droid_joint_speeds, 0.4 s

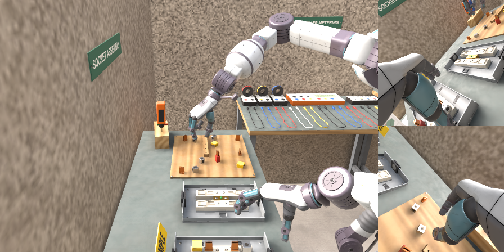R joints 123 46 -124 103 67 -35 44, 760 -168 992, 1 -2 -100, 89 46 0, 20, tips 21 30 153, 22 85 155, 9 54 93. L joints 62 89 -70 131 25 -26 49, 557 345 970, 31 -4 -95, -84 45 -30, 119, tips 22 14 152, 30 -130 154, 6 -130 154. Torso joints 514. Base. Camera 698 1068 1592, 9 -91 -41, -100 -9 -1

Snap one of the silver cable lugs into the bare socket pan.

[-0.19, -0.06, -0.05, -0.13, -0.05, 0.21, -0.11, 0.85, 0.001, 0.002, 0.000, 0.000, 0.001, 0.000, 0.000, 0.000, 0.002, 0.00, 0.00, 0.00, 0.00, -0.01, 0.00, 0.00, 0.00, 0.000, 0.000, 0.000, 0.000, 0.000, 0.000, 0.000, 0.000, 0.000, 0.001, 0.000, 0.000, 0.000]
